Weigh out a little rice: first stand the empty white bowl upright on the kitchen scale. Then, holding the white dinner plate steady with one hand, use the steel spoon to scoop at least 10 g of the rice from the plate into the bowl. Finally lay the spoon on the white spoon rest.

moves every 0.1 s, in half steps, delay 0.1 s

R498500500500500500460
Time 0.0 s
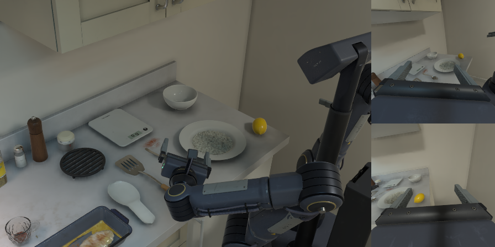C534 R644712612430509571571505570110e641654533 L511693501506507600595530492110e580663430

R487500502500500498460
R470502507499498496460
R449506513499496494460 L498500500
R427510519497494491460
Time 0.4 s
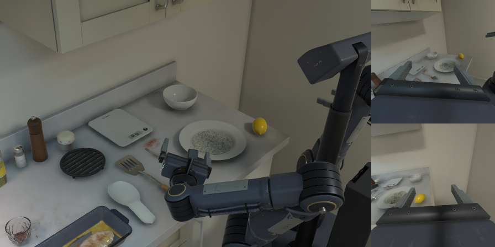C534 R637713614429511570570504571079e640654529 L511693501506507600595530492110e580663430

R411512522498492489471
R398514524496492487500
R396514526496492487500
R396514526496492487500
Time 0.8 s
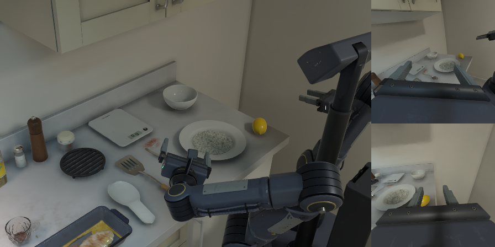C534 R617716619426519565566500575050e641655524 L511693501506507600595530492110e580663430

R393514527496492487500
R393514527497492485500
R396514526498492487500
R393514527498492487500
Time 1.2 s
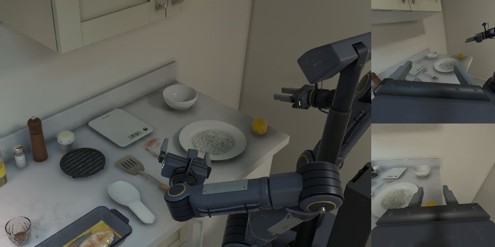C534 R594719626425528560561495579050e644656529 L511693501506507600595530492110e580663430

R395514528496492487500
R393514527496492487500
R396514526496492487500
R393514527498492487500
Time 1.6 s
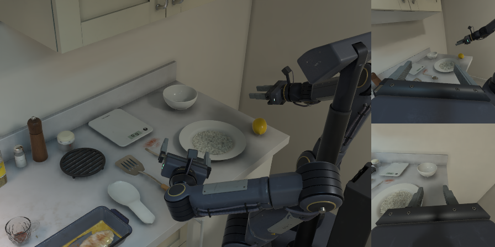C534 R572722632424537554555491583050e644656543 L511693501506507600595530492110e580663430

R393514527498492487500
R395514528496492487500
R395512528496492487500
R395512528498492487500
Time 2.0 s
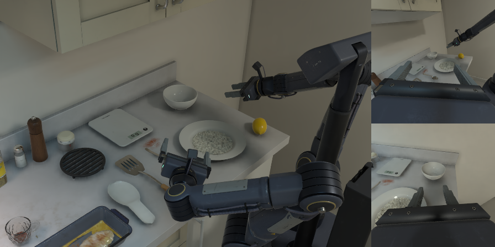C534 R549726638425546548549488587050e638658560 L511693501506507600595529492110e580663430

R395512528498492487500
R395512528498492487500
R400514527498494487500
R400518527496494487500
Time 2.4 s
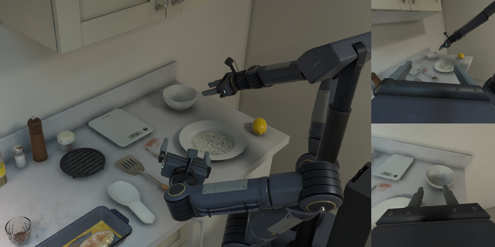C534 R527729644427554543542486590050e621660572 L511694501506507600595529492110e580663430

R402524525496492489500
R417528522498494489500
R436524517499496492500
R451518511501496494500
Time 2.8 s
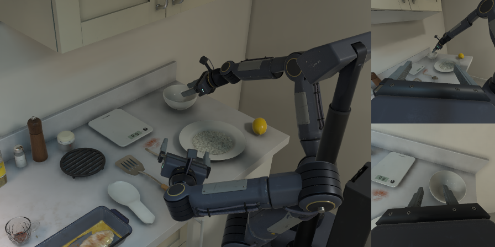C534 R508735649430560538536485592050e599665576 L510694502506507600595529492110e580663430

R472510507
R489502502500498500500
hold
R502498498500500500500
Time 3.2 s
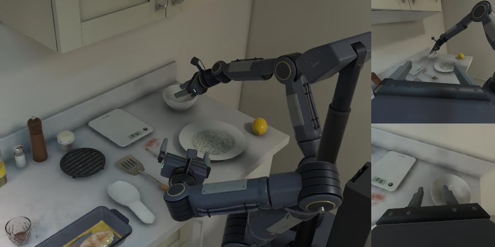C534 R504736650430561537535484592050e595667577 L511694501506507600595529492110e580663430

hold
hold
R498512502
R491526506
